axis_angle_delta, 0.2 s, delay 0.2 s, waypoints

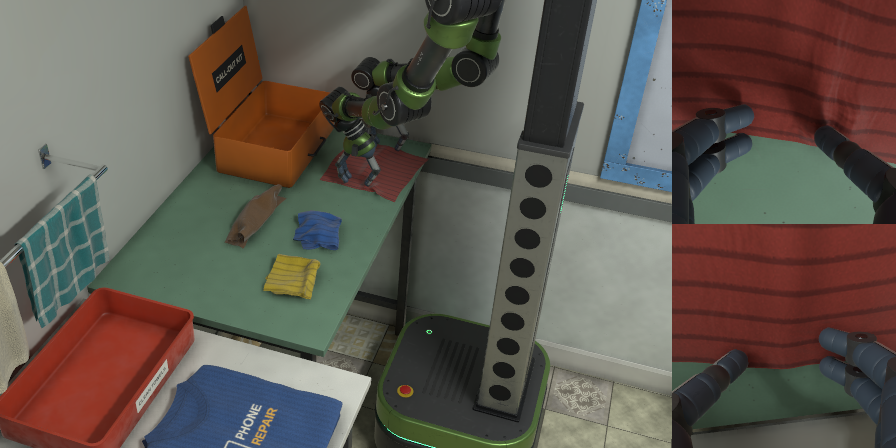R 372 -296 23, 2 -4 -100, 100 -5 2, 52, tips 0 -35 145, 12 34 147, -12 33 147. L 391 -83 25, 3 0 -100, -100 5 -3, 44, tips 0 31 145, 12 -30 146, -12 -31 146. Base. Camera -241 1843 1401, 27 -75 -60, -94 -35 1

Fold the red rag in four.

right position: -0.8 -0.1 -0.3; rotation: 0.08 -0.15 -0.99 2.5; gripper: 5.2; thumb: 0.0 -0.1 0.0; index: 0.0 0.0 0.0; middle: 0.0 0.0 0.0
left position: -1.4 -0.3 -0.4; rotation: 0.02 0.02 -1.00 2.5; gripper: 3.9; thumb: 0.0 -0.2 0.0; index: 0.0 0.2 0.0; middle: 0.0 0.2 0.1
base: 0.0 0.1 0.0
